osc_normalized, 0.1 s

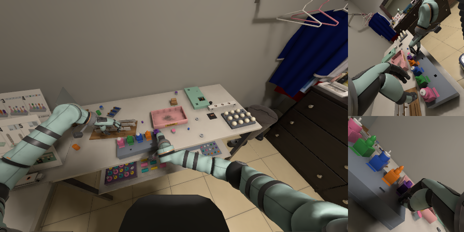R 467 88 55, 36 10 -93, 89 25 38, 0, tips 12 40 103, 20 41 105, 5 43 105. L 443 318 172, 0 0 -100, -49 87 0, 33, tips 12 -17 104, 20 -62 105, 6 -62 105. Base. Head 0 45. Camera 92 2 673, 68 0 -73, 0 -100 0

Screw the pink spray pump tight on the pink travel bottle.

[0.000, 0.000, 0.000, 0.000, 0.000, 0.000, 1.00, 0.000, 0.000, 0.000, 0.000, 0.000, 0.000, 0.000, 0.000, 0.000, 0.003, 0.000, 0.005, 0.000, 0.000, 0.121, 0.19, 0.000, 0.000, 0.000, 0.000, 0.000, 0.000, 0.000, 0.000, 0.000, 0.000, 0.000, 0.000, 0.000, 0.000]
